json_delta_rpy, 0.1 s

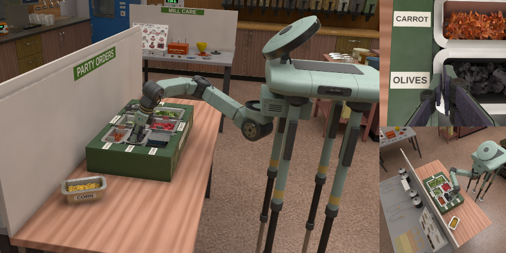R 765 138 151, 36 -2 -93, 0 -100 3, 2. Base. Camera 339 1488 829, 12 -91 -40, -99 -15 5

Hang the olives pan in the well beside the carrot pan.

{"arm": {"position": {"x": 0.4, "y": -0.1, "z": -3.4}, "grip": 0.00}}
